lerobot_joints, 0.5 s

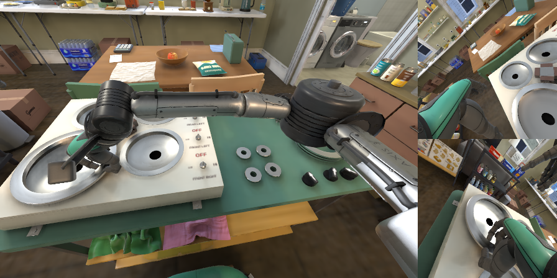R joints 100 10 -87 100 70 -58 23, 431 190 864, 4 1 -100, 34 94 2, 8, tips 19 30 108, 19 60 107, 6 45 63, -10 43 56, -22 41 51. L joints 89 82 -47 109 81 -84 25, 517 380 1024, 0 0 -100, -100 0 0, 96, tips 15 12 123, 21 -106 124, 4 -106 125, -13 -107 122, -28 -104 102. Torso joints 156. Base. Head -10 33. Camera 192 -15 1195, 67 -14 -73, -17 -98 4
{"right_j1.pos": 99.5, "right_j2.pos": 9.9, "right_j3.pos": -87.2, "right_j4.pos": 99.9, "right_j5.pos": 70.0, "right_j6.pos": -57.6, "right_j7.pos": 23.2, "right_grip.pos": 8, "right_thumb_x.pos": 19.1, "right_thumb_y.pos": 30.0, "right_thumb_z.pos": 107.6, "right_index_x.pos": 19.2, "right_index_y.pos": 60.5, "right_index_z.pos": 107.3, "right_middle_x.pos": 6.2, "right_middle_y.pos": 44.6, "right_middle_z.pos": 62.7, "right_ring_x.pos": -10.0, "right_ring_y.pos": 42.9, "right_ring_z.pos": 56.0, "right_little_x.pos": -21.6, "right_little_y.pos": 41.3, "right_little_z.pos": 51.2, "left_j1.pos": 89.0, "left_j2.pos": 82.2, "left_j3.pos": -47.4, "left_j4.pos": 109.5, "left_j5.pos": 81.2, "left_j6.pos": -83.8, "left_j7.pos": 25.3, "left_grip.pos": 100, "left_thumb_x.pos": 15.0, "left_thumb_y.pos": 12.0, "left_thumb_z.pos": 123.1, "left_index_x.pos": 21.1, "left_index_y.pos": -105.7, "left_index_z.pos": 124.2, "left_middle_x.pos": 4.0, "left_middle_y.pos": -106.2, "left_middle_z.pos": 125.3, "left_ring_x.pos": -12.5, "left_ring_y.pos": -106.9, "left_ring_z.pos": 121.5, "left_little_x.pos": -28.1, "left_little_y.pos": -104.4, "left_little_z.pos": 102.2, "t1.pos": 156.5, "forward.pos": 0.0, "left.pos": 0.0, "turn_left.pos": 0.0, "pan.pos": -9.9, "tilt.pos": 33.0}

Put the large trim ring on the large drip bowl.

{"right_j1.pos": 99.5, "right_j2.pos": 9.4, "right_j3.pos": -87.2, "right_j4.pos": 99.9, "right_j5.pos": 69.6, "right_j6.pos": -57.7, "right_j7.pos": 23.8, "right_grip.pos": 0, "right_thumb_x.pos": 18.6, "right_thumb_y.pos": 41.2, "right_thumb_z.pos": 103.5, "right_index_x.pos": 21.0, "right_index_y.pos": 47.0, "right_index_z.pos": 97.8, "right_middle_x.pos": 6.3, "right_middle_y.pos": 44.1, "right_middle_z.pos": 62.9, "right_ring_x.pos": -10.3, "right_ring_y.pos": 42.3, "right_ring_z.pos": 56.1, "right_little_x.pos": -21.2, "right_little_y.pos": 41.3, "right_little_z.pos": 51.2, "left_j1.pos": 89.0, "left_j2.pos": 82.2, "left_j3.pos": -47.3, "left_j4.pos": 109.5, "left_j5.pos": 81.2, "left_j6.pos": -83.8, "left_j7.pos": 25.3, "left_grip.pos": 100, "left_thumb_x.pos": 15.0, "left_thumb_y.pos": 12.0, "left_thumb_z.pos": 123.1, "left_index_x.pos": 21.1, "left_index_y.pos": -105.7, "left_index_z.pos": 124.2, "left_middle_x.pos": 4.0, "left_middle_y.pos": -106.2, "left_middle_z.pos": 125.3, "left_ring_x.pos": -12.5, "left_ring_y.pos": -106.9, "left_ring_z.pos": 121.5, "left_little_x.pos": -28.1, "left_little_y.pos": -104.4, "left_little_z.pos": 102.2, "t1.pos": 156.5, "forward.pos": 0.1, "left.pos": 0.1, "turn_left.pos": 0.0, "pan.pos": -9.9, "tilt.pos": 32.9}
